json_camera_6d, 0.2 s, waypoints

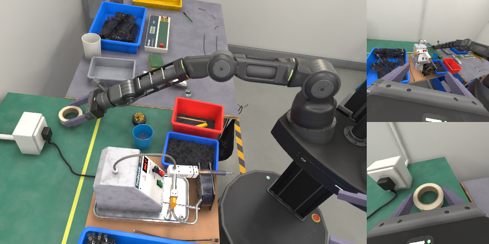R -431 -30 1053, -91 31 26, -7 -76 64, 84. L 341 209 600, -84 -18 51, 49 -62 61, 110. Camera 1618, 15 -65 -75
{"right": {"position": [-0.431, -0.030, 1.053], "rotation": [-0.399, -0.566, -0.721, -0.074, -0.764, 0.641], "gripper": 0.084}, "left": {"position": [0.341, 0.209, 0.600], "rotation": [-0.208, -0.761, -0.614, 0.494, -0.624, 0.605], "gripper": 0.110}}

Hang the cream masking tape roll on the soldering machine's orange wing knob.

{"right": {"position": [-0.419, -0.040, 1.026], "rotation": [-0.399, -0.564, -0.723, -0.079, -0.764, 0.640], "gripper": 0.074}, "left": {"position": [0.341, 0.209, 0.600], "rotation": [-0.207, -0.761, -0.615, 0.494, -0.624, 0.606], "gripper": 0.110}}
